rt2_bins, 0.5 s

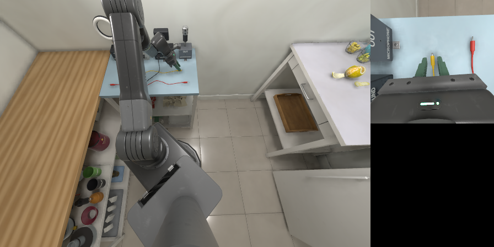R 416 -529 35, -30 -36 -88, -77 63 0, 26. Base. Camera -128 -44 720, 27 -27 -93, -71 -70 0

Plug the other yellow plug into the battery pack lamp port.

0 128 128 115 128 128 126 194 128 128 128
